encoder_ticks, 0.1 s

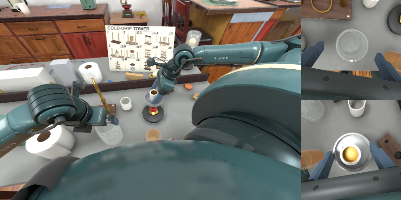R joints 20 90 -30 133 -92 58 -11, 355 -275 164, 27 35 -90, 80 -60 0, 78. L joints 67 17 -73 122 -122 99 55, 361 -25 176, 26 -20 -94, -63 -78 -1, 110. Torso joints 496. Base. Head -38 50. Camera 90 -47 540, 51 -39 -77, -61 -79 0
2281,3069,1711,3564,1002,2705,1927,78,2808,2243,1216,3431,662,3175,2675,110,496,0,0,2048,1616,2618

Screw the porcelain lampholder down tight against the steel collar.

2345,2944,1725,3551,943,2928,1984,78,2808,2243,1216,3431,662,3175,2675,110,496,0,0,2048,1617,2617
